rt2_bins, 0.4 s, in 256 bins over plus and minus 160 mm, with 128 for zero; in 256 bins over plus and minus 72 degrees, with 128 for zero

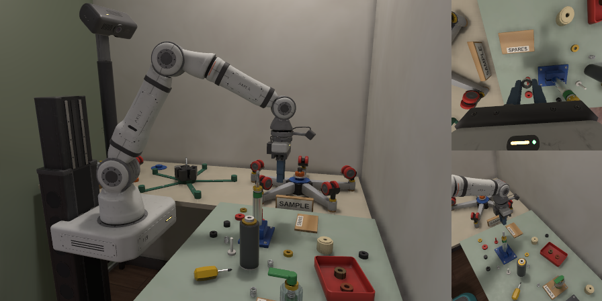R 575 133 163, -1 -1 -100, 0 -100 1, 22. Camera 704 -821 465, -30 93 -22, 95 31 -1

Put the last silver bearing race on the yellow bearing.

0 107 86 179 128 128 128 255
